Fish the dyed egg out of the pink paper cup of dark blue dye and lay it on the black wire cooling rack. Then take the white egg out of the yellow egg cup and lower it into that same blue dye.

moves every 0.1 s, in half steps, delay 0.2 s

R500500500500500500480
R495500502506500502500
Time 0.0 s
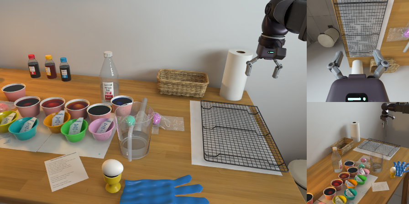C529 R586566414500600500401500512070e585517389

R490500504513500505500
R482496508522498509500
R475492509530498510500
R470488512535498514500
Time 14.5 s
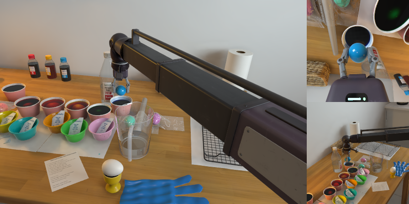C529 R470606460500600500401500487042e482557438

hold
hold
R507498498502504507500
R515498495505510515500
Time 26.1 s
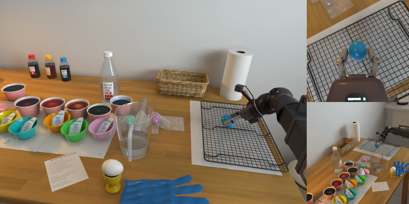C529 R576618430440570538554501584052e602584387

hold
hold
hold
hold
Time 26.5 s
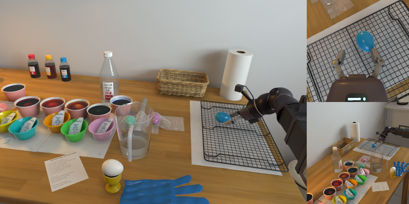C529 R576618430440570538554501584060e602584387

R500496500
R500486500e500486500
R500472500e500472500
R500458500e501462498
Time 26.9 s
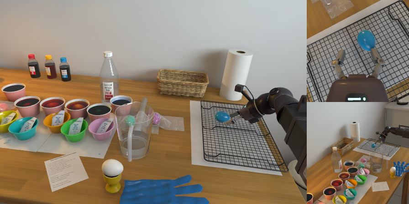C529 R576618430440570538554501584060e602583387

R500448500e503456499
R500442500e503456497
R500444500e503456497
R500448500e500456500
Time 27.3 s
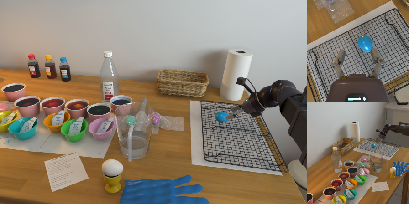C529 R576610430440570538554501584060e602576387

R500448500e500456500
R500448500e500456500
R502448501e500458500
R502450501e500456500
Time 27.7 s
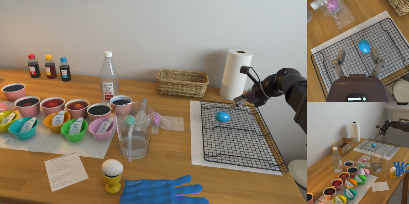C529 R576599430439569539554501584060e602566386

R500450500e500456500
R498448499e500456500
R500452500e498456499
R500462500e497458503
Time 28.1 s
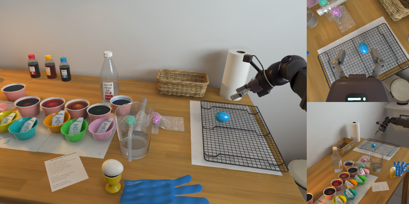C529 R576588430439569539554501584060e602553387

R499478502e497474503
hold
R500502500
hold
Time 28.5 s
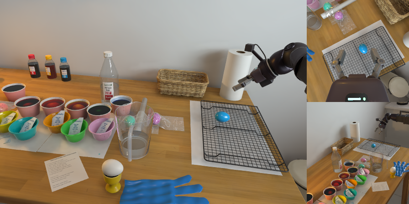C529 R576582431440570538554501584060e602547387

hold
hold
R479492498508500501504
R452486496516500502500
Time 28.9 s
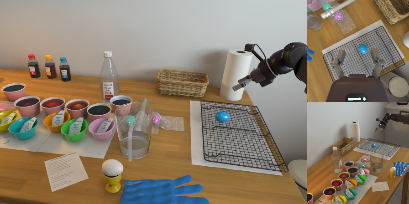C529 R576582430440570538554501584060e602547387

R423484489516498504500
R405488484511494504500
R397494477506492502500
R397496472499490502500
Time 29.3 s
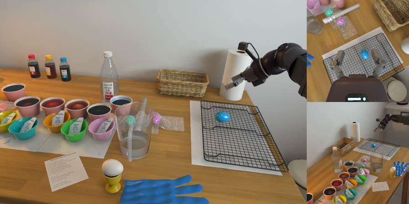C529 R564579429438565544553494584064e590547382

R399498468497490503500
R401500463497490503500
R401500456499488502500
R403500453499488502500
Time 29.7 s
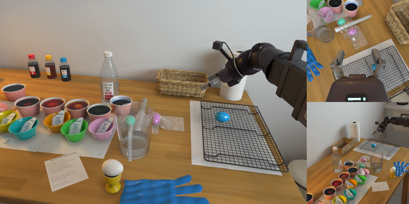C529 R541579423435565539547494588064e573547378

R407498448497488501500
R411498443497490503500
R414498436497490503500
R417500433497488501500
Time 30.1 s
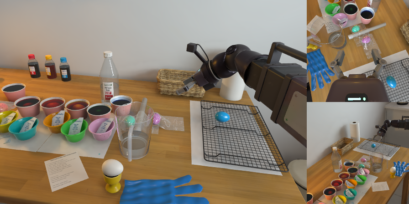C529 R522579414431565534541495591064e561547372

R421504428496488499500
R424508425495488496500
R431518423492488488500
R437526419490490481500
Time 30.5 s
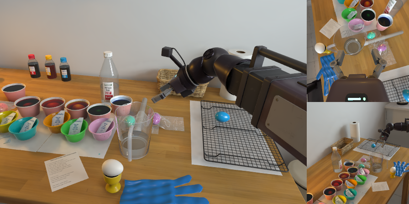C529 R504579399429565527533497594064e547547362

R441522416492490482500
R442516413494488487500
R447508410497488492500
R452504410497488497500
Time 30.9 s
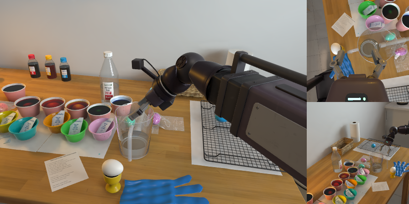C529 R489584381435574518526499597064e533547350

R462500427498490499500
R474498451500494500500
R488498476500496500500
R497500492
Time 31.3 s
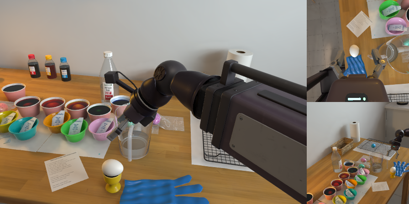C529 R478585361437577511517500599064e524547335

R500500500
hold
hold
R500508500e502510501
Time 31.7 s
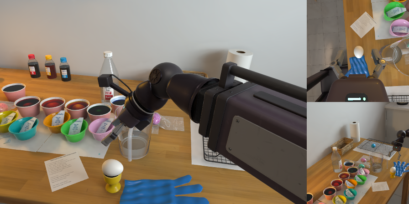C529 R477585359437577510516500599064e523547335

R500522500e500524500
R500538500e500536500
R500548500e497544501
R500558500e495546502
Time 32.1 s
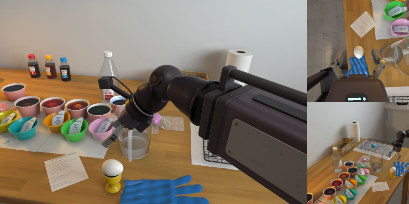C529 R477587359437577510516500599064e524549335

R500554500e496544500
R499552502e499544502
R502550501e500544500
R502550501e500544500
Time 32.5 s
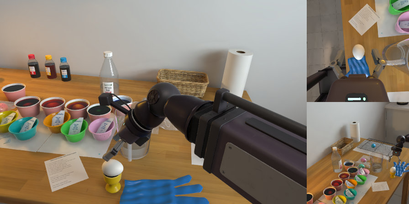C529 R477597359438578510516500599064e523559335

R500552500e500544500
R500548500e500544500
R500536500e505542498
R500520500e504524500
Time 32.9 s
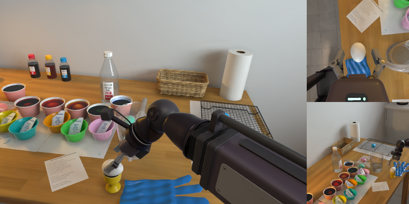C529 R477607359438578510516500599064e523569335

hold
hold
hold
hold
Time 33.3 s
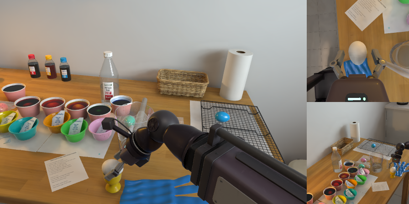C529 R477612359437577510516500599064e524575335

R497500501
R496500500500500500475
hold
hold
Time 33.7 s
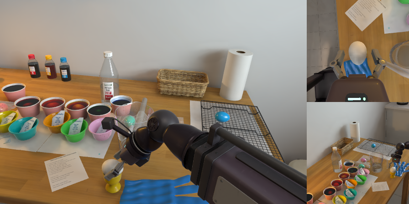C529 R477612359437577510516500599064e523575335

hold
hold
hold
hold
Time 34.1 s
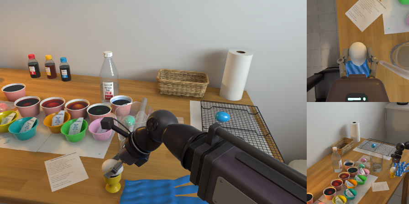C529 R476612359437577510516500599042e523575335

R499500502500500500496
hold
hold
hold
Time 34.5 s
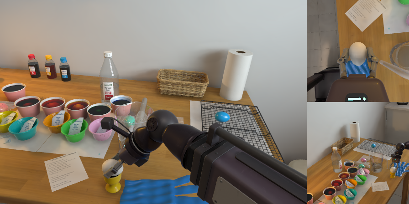C529 R476612359437577510516500599041e523575335

hold
R500496500
R500482500e500484500
R500466500e500466500
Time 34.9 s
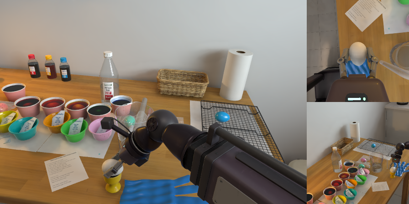C529 R476612359437577510516500599041e523574335

R500452500e503458499
R500446500e504456500
R500448500e503456499
R500458500e498456499
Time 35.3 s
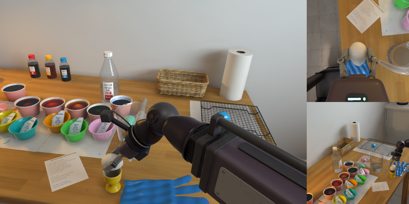C529 R476605359436576510516500599041e523566335

R500474500e497472501
hold
hold
hold
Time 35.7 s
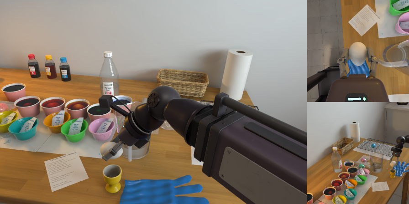C529 R476597359437577510516500599041e523560335

hold
R486500520503498499500
R472498538504496501500
R468484543505496515500
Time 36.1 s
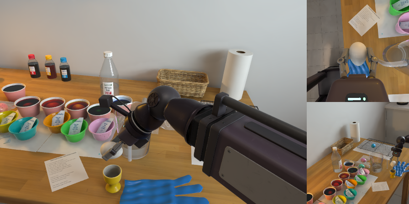C529 R476597359437577510516500599041e523560335

R470468542509498527500
R466468553509496525500
R458480569509494516500
R453490587508494507500
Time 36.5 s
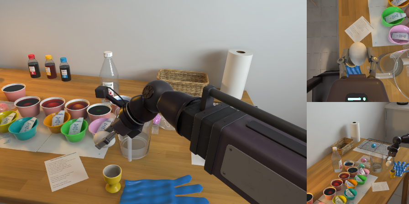C529 R470594368429570512514497599041e520560342

R456496594508494501500
R462498601507494498500
R468500603507496498500
R478498605507496498500
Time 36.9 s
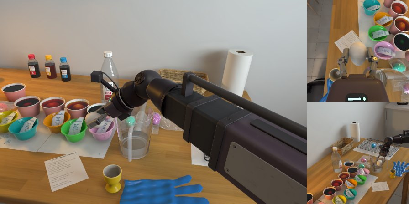C529 R460591386424564512509492599041e512560359

R486498606507496498500
R495500605507496498500
R503500607507496498500
R512500606506496500500
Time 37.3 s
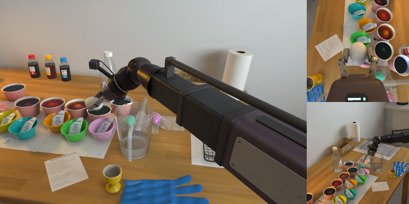C529 R455591412424564513505486599041e505560387

R520500607505498498500
R527506601503498493500
R533516597501498487500
R532530577495496479500
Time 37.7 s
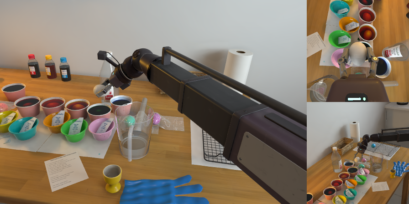C529 R458591435425565513502482598041e506560409

R527538558491496468500
R522540543491498464500
R520536536489498463500
R520532532486496464500
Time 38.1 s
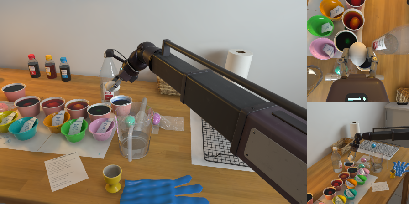C529 R464597450435575509497485599041e506560422

R519528529488496465500
R515522523490498472500
R509512514493498480500
R506506507
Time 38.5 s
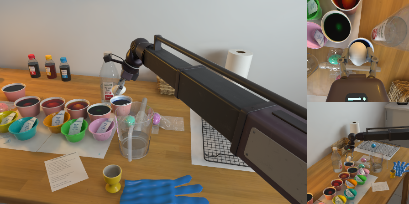C529 R468604457457590500492496600041e500560434

hold
R500500500500500500500
hold
hold
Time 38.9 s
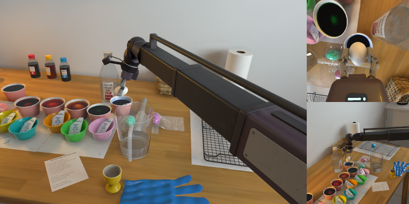C529 R470606459466594497491500600041e497560438

hold
R501504498
R500516500e500516500
R500532500e500532500
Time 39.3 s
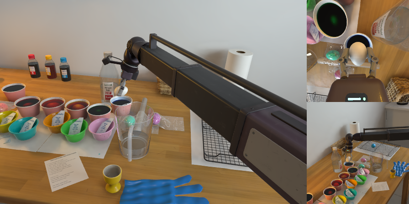C529 R469606459466594497491500600041e497560438

R500546500e497542501
R500554500e496544500
R500556500e496544500
R500554500e497544501
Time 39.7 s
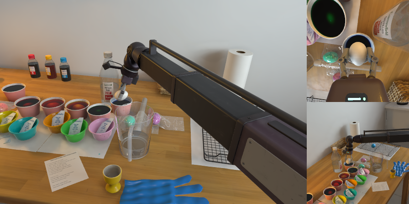C529 R470612459466594497491500600041e497566438

R500548500e502544501
R500534500e504538501
R500516500e504518501
hold
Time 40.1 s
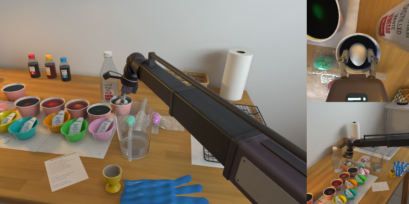C529 R469622459466594497491500600041e497576438

hold
hold
R500500500500500500510
R500500500500500500507
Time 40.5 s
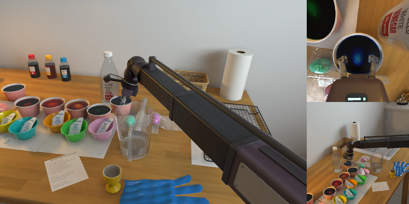C529 R469624459465594497491500600041e497578438

hold
hold
hold
hold
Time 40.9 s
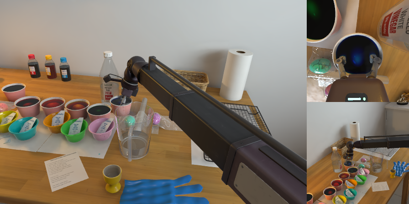C529 R469624459465594497491500600048e497578438

hold
hold
R500496500
R500486500e500486500
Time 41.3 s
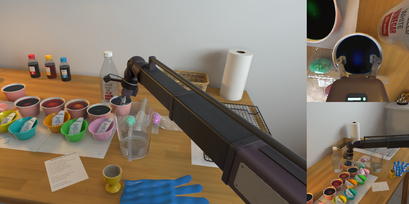C529 R469624459465594497491500600047e497578438

R500472500e500472500
R500456500e502462501
R502446501e504456500
R502442501e506456500
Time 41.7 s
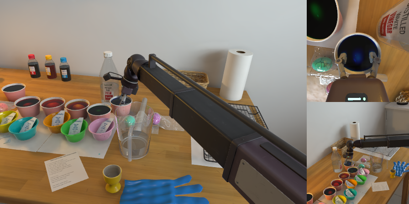C529 R469621459465594497491500600048e497575438

R500446500e502456501
R500444500e500456500
R500444500e500456500
R500446500e500456500
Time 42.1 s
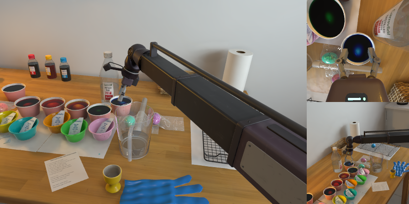C529 R470611459464593497491500600048e498565438

R500450500e498456499
R500460500e496458500
R500476500e496476500
hold
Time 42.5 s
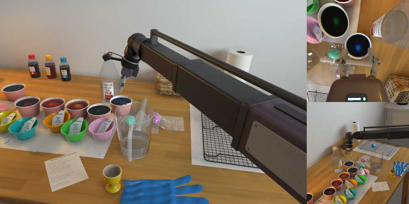C529 R470600459465594497491500600048e497553438

R500502500
hold
hold
hold
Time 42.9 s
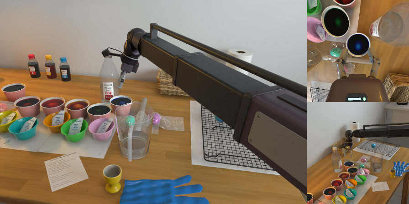C529 R470598459465594497491500600048e497552438

hold
hold
hold
hold
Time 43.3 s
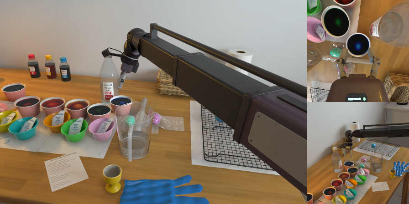C529 R470598459465594497491500600048e497552438

hold
hold
hold
hold
